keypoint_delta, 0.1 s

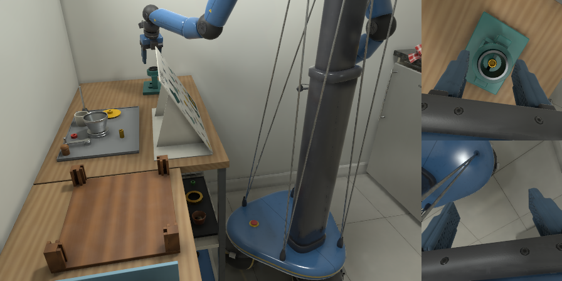R 482 680 1428, -5 99 9, 19 -8 98, 94. L -288 421 1540, -15 95 28, 89 0 46, 59. Base. Camera 1420, -1 49 87, 100 2 0

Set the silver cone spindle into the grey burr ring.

R500500500 L486493476465499488522500510 B500500500
